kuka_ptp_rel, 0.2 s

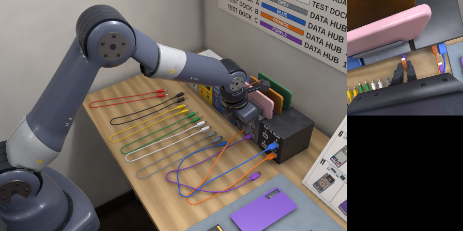R joints 24 53 68 2 43 -6, 618 -248 79, 27 -10 -96, -33 -94 0, 12. Torso joints 488. Camera -18 -600 771, 53 54 -66, 65 -75 -9

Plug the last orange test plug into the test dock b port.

PTP_REL {A1 0.10, A2 0.45, A3 -1.13, A4 0.88, A5 0.81, A6 -1.08}
GRIP(0.0)
